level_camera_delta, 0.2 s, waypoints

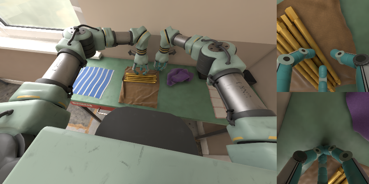R 157 484 537, 0 100 3, -15 3 -99, 0, tips 0 -5 148, 5 4 147, -9 4 148. L 18 470 491, 0 100 0, 11 0 99, 35, tips 0 26 147, 22 -13 147, -22 -13 146. Base. Head 10 56. Camera 1243, 0 83 56, 100 0 0

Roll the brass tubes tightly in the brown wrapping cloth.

R500500500500500500549t500532475i465478463m538478463 L500506502500500500501t500500500i500500500m500499500 B501500500
